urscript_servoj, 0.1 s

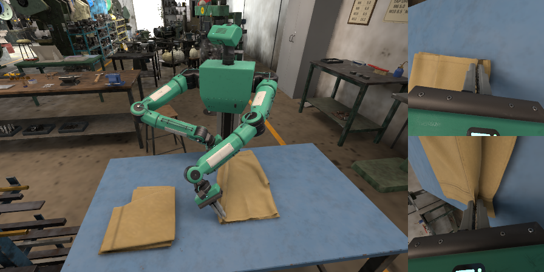R joints 73 31 -105 118 91 -34 54, 359 60 829, -27 68 -68, 25 -63 -73, 4. L joints 80 -5 -108 35 -122 90 60, 794 115 834, 23 65 -72, 31 -76 -58, 3. Torso joints 614. Base. Camera 1329 190 1564, -81 -22 -54, -26 97 -1
servoj([1.2707, 0.5431, -1.8328, 2.0642, 1.5840, -0.5958, 0.9477]) # right
rq_move(245) # right
servoj([1.3964, -0.0906, -1.8845, 0.6104, -2.1282, 1.5777, 1.0497]) # left
rq_move(247) # left
set_torso([0.614])
set_base([0.000, 0.000, 0.0000])

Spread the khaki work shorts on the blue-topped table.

servoj([1.2072, 0.5845, -1.7896, 2.0440, 1.7115, -0.5717, 0.7784]) # right
rq_move(252) # right
servoj([1.3911, -0.1158, -1.8926, 0.5704, -2.1312, 1.5800, 1.0208]) # left
rq_move(250) # left
set_base([0.000, 0.000, -0.0003])
